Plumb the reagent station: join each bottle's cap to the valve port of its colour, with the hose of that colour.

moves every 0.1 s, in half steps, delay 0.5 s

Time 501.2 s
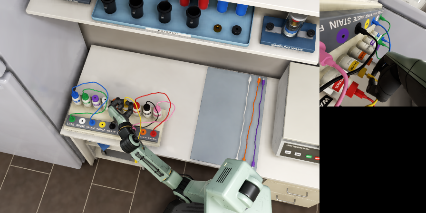C566 R449903440535520592406504535000t524542629i525568632m508554575r486552567e522922333

R504512503500500502500i506475481
R504518503499500504500
R504522503501500504500
R506522503501500504500
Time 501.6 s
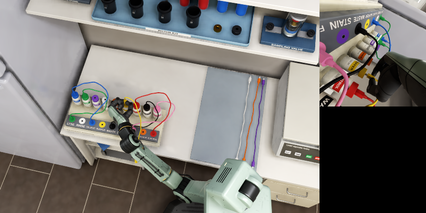C566 R449903440535520592406504535000t523542629i524568632m508554575r486552567e522922333

R506528503499502504500
R505532505
R505536505498500502500
R507532505500500502500t504526483
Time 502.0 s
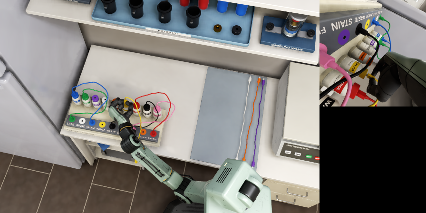C566 R450904440534520592406500535000t523542629i524568632m508554575r486552567e523922333

R507534505500500502500
R507530505498502498500
R505522505
R503514505495500493500
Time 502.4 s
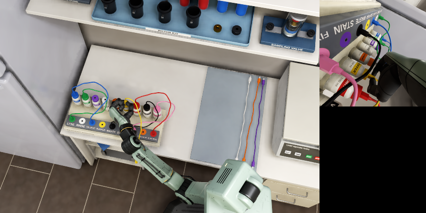C566 R450905440534521592406497535000t521543629i524568632m508554575r486552567e524923332

R503508505496500491500
R503506505
hold
hold
